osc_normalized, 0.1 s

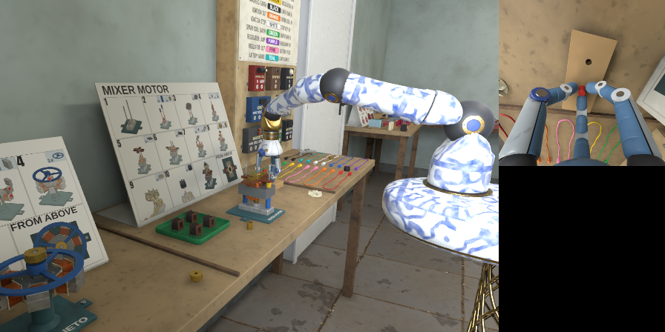R 659 -113 42, 0 -1 -100, 92 -39 1, 15, tips 0 -16 146, 14 8 147, -13 7 147. Base. Camera 94 1051 412, 47 -85 -25, -87 -49 3

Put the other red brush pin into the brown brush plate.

[0.000, 0.000, 0.000, 0.000, 0.000, 0.000, 1.00, 0.000, 0.007, 0.000, 0.000, 0.000, 0.000, 0.007, -0.004, -0.006, 0.000, 0.000, 0.000]
